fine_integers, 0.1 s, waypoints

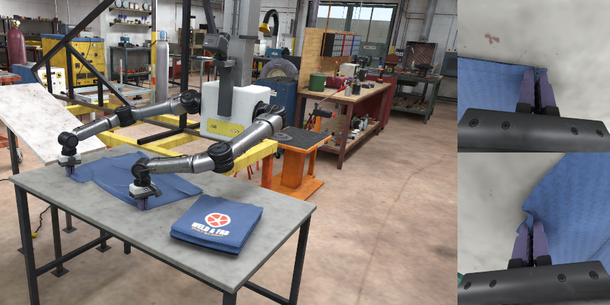R 491 -642 15, 1 0 -100, -94 35 -1, 5. L 542 -128 15, 0 0 -100, 94 -35 0, 5. Base. Camera 1614 826 762, -84 -44 -32, -48 87 7
49098,-64168,1482,-17917,25765,-116,470,54238,-12843,1471,25767,17936,-14,479,0,0,0

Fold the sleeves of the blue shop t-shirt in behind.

48730,-63915,1682,-17959,25747,24,641,54141,-12668,1471,25751,17933,46,635,-2,-2,9
